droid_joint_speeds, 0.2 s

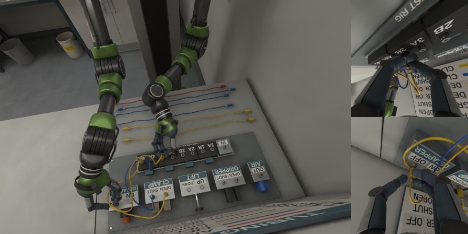R joints 0 24 82 147 57 71, 757 -262 103, 49 10 -87, -51 83 -20, 8, tips 0 -13 144, 12 13 146, -12 13 145. L joints -40 10 89 118 65 113, 619 -65 71, 67 -24 -70, 57 77 28, 0, tips 0 5 142, 12 7 142, -12 -11 146. Torso joints 629. Base. Camera 813 -20 707, -48 4 -87, 17 98 -5

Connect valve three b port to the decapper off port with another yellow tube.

[0.00, 0.00, 0.01, 0.00, 0.01, 0.00, 0.79, 0.000, -0.008, 0.001, 0.000, 0.008, 0.000, 0.000, 0.017, 0.004, 0.00, -0.01, 0.01, 0.00, 0.00, 0.00, 1.00, 0.000, 0.000, 0.000, 0.000, 0.000, 0.000, 0.000, 0.000, 0.000, 0.001, 0.000, 0.000, 0.00]
